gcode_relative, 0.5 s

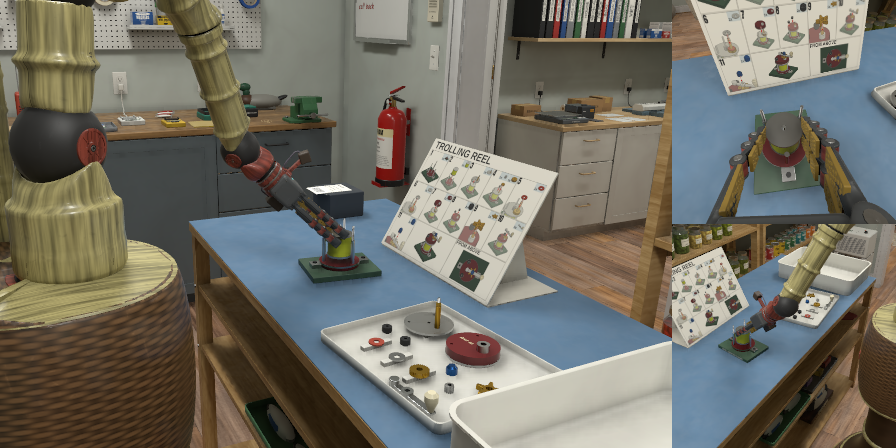R 622 191 97, 68 -26 -69, -34 -94 1, 53. Camera -143 -969 553, 53 79 -30, 84 -55 2

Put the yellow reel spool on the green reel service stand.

G91 G1 X-0.3 Y0.0 Z-10.6 A0.0 B0.0 C0.0 S50.3
